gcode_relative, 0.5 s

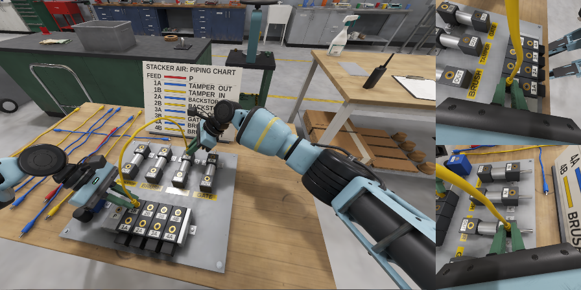R 591 104 60, -6 65 -75, 100 10 1, 12. L 393 246 60, -11 -64 -76, -98 18 -1, 13. Base. Head 0 46. Camera 199 0 493, 69 0 -72, 0 -100 0

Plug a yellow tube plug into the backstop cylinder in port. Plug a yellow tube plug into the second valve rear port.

T1 G91 G1 X0.6 Y-13.4 Z12.4 A0.0 B0.0 C0.0 S22.4
T2 G91 G1 X3.5 Y12.0 Z12.1 A0.0 B-0.2 C-0.3 S27.8
